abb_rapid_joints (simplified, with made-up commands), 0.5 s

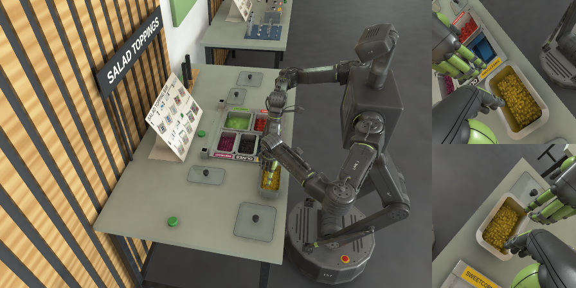R joints 78 5 -76 95 76 -85 -5, 388 96 990, 6 -32 -95, 0 95 -32, 96, tips 15 -10 123, 21 104 125, 4 104 125, -12 105 122, -28 103 103. L joints 76 71 -73 115 98 -80 -47, 386 295 992, 6 32 -95, -4 95 32, 96, tips 15 11 123, 21 -100 126, 4 -104 126, -13 -104 121, -27 -100 104. Torso joints 448. Base. Camera 353 1199 2019, 20 -70 -68, -97 -22 -5
T_ROB_R: MoveAbsJ [77.5,4.9,-75.6,94.6,76.3,-85.2,-5.1], v10, fine, tool0;
T_ROB_R: g_MoveTo 96.0;
T_ROB_R: Set_thumb [14.8,-10.3,123.5];
T_ROB_R: Set_index [20.7,103.8,124.9];
T_ROB_R: Set_middle [3.8,104.2,125.5];
T_ROB_R: Set_ring [-12.4,105.1,121.7];
T_ROB_R: Set_little [-28.2,103.2,102.9];
T_ROB_L: MoveAbsJ [76.3,71.4,-72.7,115.2,98.5,-80.2,-46.8], v10, fine, tool0;
T_ROB_L: g_MoveTo 96.0;
T_ROB_L: Set_thumb [14.9,10.6,123.5];
T_ROB_L: Set_index [20.7,-100.4,125.9];
T_ROB_L: Set_middle [4.0,-104.1,125.5];
T_ROB_L: Set_ring [-12.8,-104.3,121.3];
T_ROB_L: Set_little [-27.3,-100.1,104.5];
Set_torso [448.1];
Set_base [0.0,0.0,0.0];

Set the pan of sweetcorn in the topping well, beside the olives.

T_ROB_R: MoveAbsJ [78.4,-1.4,-76.4,89.3,78.7,-85.0,-3.1], v100, fine, tool0;
T_ROB_R: Set_thumb [14.8,-10.4,123.5];
T_ROB_R: Set_index [20.7,103.5,124.4];
T_ROB_R: Set_middle [3.8,103.6,125.9];
T_ROB_R: Set_ring [-12.3,104.5,121.7];
T_ROB_R: Set_little [-27.6,102.8,102.7];
T_ROB_L: MoveAbsJ [75.7,76.3,-72.2,113.6,102.3,-83.5,-52.4], v100, fine, tool0;
T_ROB_L: Set_thumb [14.9,10.8,123.6];
T_ROB_L: Set_index [21.3,-103.2,124.8];
T_ROB_L: Set_middle [4.1,-104.3,125.5];
T_ROB_L: Set_ring [-12.8,-104.4,121.3];
T_ROB_L: Set_little [-28.3,-103.4,102.4];
